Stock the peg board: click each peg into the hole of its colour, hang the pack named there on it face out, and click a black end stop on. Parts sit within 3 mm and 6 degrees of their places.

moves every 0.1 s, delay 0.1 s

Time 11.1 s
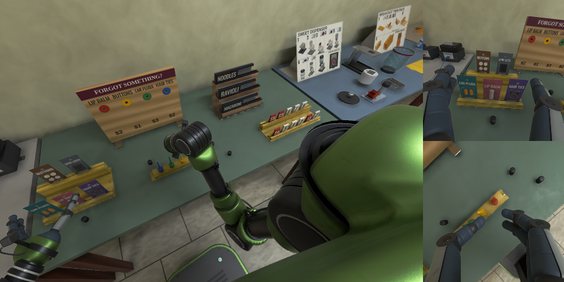C551 R474641347508591540598500481028t500477645i512522647m488522647e526656282 L379631289455517588589500545126t500575645i512426647m488426647e462656204 E468552

hold
hold
E503500
E521501
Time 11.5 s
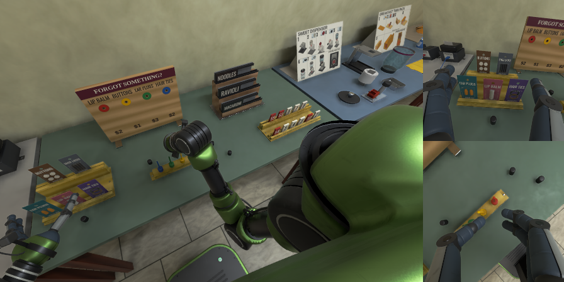C551 R474640347508591540598500481028t500477645i512522647m488522647e525656282 L379630289455517588589500545126t500575645i512426647m488426647e462656204 E468552

E551504
E582506
E599507
R501500499 E595506
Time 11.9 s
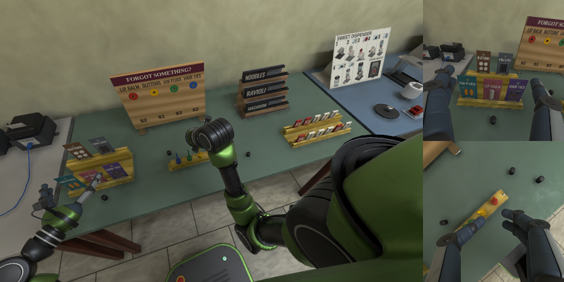C552 R493643353514591538594500466028t500477645i512522647m488522647e534659281 L390633310470517594595500531126t500575645i512426647m488426647e459659214 E480553

E569505
hold
hold
hold
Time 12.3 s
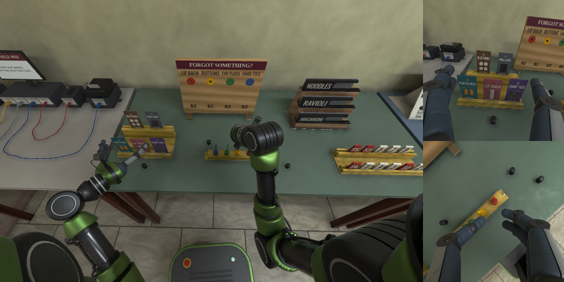C554 R535639347526591531577500436028t500477645i512522647m488522647e549655265 L424629341503517598600500497126t500575645i512426647m488426647e456655227 E497554

hold
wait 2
R502502500499500501500
R504505502498501502500
R508509507496501504500
